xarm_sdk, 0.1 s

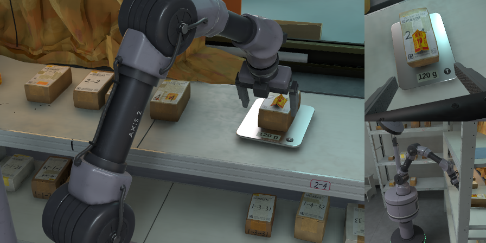R 595 -218 115, 49 -6 -87, -13 -99 0, 110. Camera -587 -349 765, 83 25 -51, 28 -96 -2
arm.set_servo_cartesian([594.6, -217.5, 114.6, 179.9, -29.6, -7.3])
arm.set_gripper_position(847)

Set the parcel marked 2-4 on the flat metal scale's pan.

arm.set_servo_cartesian([560.4, -213.0, 130.7, 180.0, -28.9, -7.3])
